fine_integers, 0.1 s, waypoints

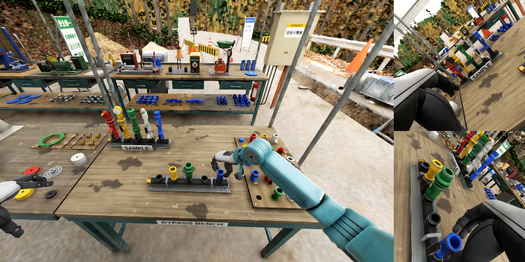R 506 -171 92, 0 2 -100, 82 57 1, 34, tips 15 23 125, 24 72 126, 7 71 126. L 373 389 229, 26 -2 -97, -96 10 -26, 96, tips 15 12 123, 21 -106 124, 4 -106 125. Base. Head -8 38. Camera 135 -12 619, 78 -11 -61, -14 -99 0
50643,-17097,9234,-14476,-27847,-243,3385,1501,2300,12452,2367,7223,12552,653,7148,12594,37305,38930,22909,-19762,21910,-2845,9600,1519,1202,12309,2117,-10567,12423,410,-10621,12529,0,0,0,-1393,6607

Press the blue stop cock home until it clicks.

48949,-18374,10734,-14472,-27854,-254,3856,1508,1982,12452,2367,7309,12551,651,7418,12595,37213,38949,22958,-19762,21910,-2847,9600,1519,1202,12309,2117,-10567,12423,410,-10621,12529,-8,49,-4,-1260,6596
